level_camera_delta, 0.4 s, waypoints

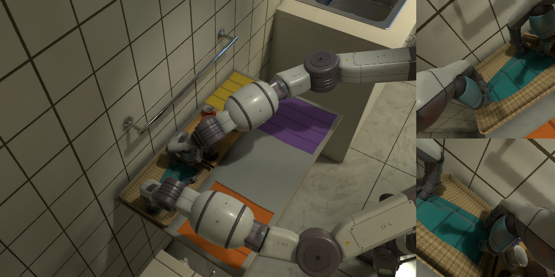R -132 1253 889, 0 100 0, -91 0 42, 35, tips 21 30 153, 30 86 155, 6 86 154. L -209 1245 703, 0 100 0, 76 0 -65, 0, tips 22 -50 152, 29 -70 154, 6 -69 154. Base. Camera 1278, -2 78 63, 100 2 0

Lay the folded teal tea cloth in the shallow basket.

R499501500500500500499t500500501i500500500m500499500 L499501501500500500516t499510501i501495501m500493501 B500500500
